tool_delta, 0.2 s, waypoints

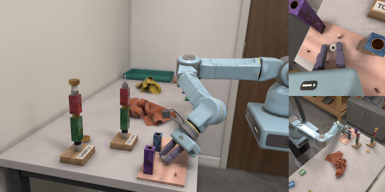R 70 373 636, -72 64 -28, -36 0 93, 25. Base. Camera 399, 1 29 96, 100 -3 0

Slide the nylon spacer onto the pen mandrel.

R500500502500500500500 B500500500
